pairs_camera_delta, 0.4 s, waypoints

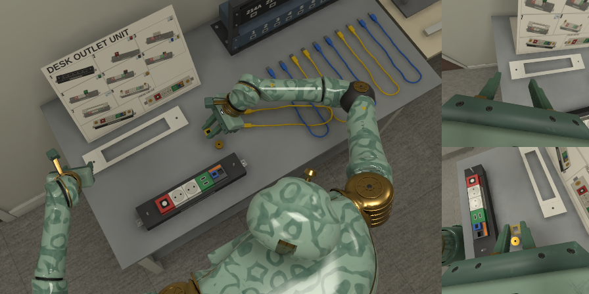R -37 -48 1409, -54 51 67, -44 -85 29, 21. L -405 59 1328, -10 -26 96, 98 -17 6, 59. Base. Camera 1430, -1 -33 -94

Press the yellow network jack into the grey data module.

R: position x=+32 y=+85 z=-32 rotation rx=-0.6 ry=-0.8 rz=-3.4 grip=-13 | L: position x=+0 y=+0 z=+0 rotation rx=+0.0 ry=+0.0 rz=+0.0 | base forward=+0 left=+0 turn_left=+0.0
